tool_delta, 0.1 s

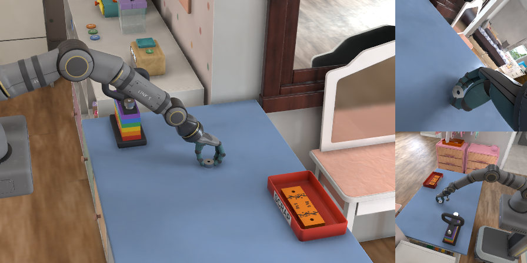R 49 1068 1588, 0 100 0, 97 0 26, 24, tips 13 21 104, 20 58 105, 5 57 105. Base. Camera 1081, 1 52 85, 100 -2 0

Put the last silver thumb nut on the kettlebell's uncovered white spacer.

R500500490500500500485t501514496i499492498m500493498 B500500500
